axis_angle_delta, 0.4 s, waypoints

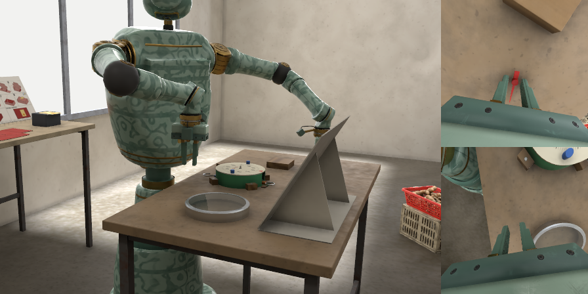R 298 -104 107, -1 -1 -100, 83 56 -1, 23. L 408 487 16, -1 -1 -100, -56 83 0, 26. Base. Camera 1374 -1062 458, -68 70 -21, 71 70 2

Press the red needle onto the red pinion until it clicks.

right position: 0.0 0.0 0.0
left position: 0.0 0.0 0.0; rotation: 0.99 0.13 -0.01 0.5; gripper: 0.0
base: 0.0 0.0 0.0
